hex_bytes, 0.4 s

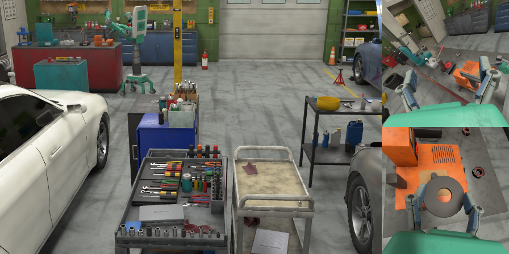R -1544 1008 8279, -66 71 25, 35 0 94, 76. L -1606 628 7976, -63 26 73, 78 19 60, 116. Base. Camera 1643, 0 33 94, 100 0 0

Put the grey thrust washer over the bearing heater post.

91066AA767D87F981A6B17FA7F47FB800800800000800800800
